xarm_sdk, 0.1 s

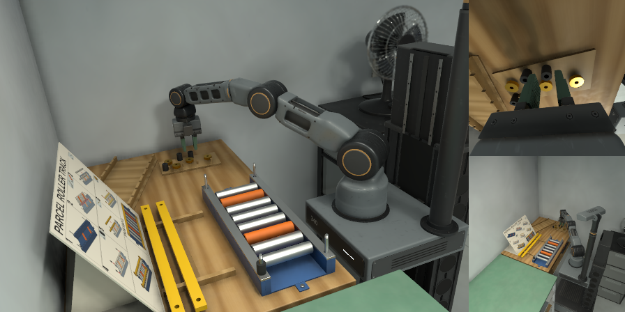R 425 -509 56, 0 1 -100, -99 14 0, 28. Base. Camera 691 813 616, -28 -86 -42, -94 34 -8
arm.set_servo_cartesian([424.6, -508.6, 56.2, 179.8, 0.3, -98.1])
arm.set_gripper_position(257)
base.move(0.0, 0.0, 0.0)

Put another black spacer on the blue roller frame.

arm.set_servo_cartesian([425.5, -508.2, 42.1, 179.8, 0.3, -98.1])
